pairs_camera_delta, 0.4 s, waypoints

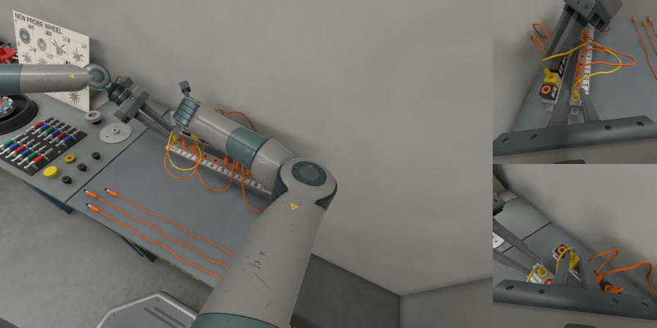R -183 -158 811, -16 -13 98, 98 -9 15, 22. L -289 -119 807, 64 56 53, -17 78 -61, 25. Base. Camera 682, 8 -61 -79

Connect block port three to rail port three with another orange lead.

R: position x=+44 y=+12 z=-93 rotation rx=-11.1 ry=+2.2 rz=-11.4 | L: position x=-9 y=-32 z=-95 rotation rx=+4.1 ry=-9.3 rz=+10.1 | base forward=+0 left=-1 turn_left=+0.0
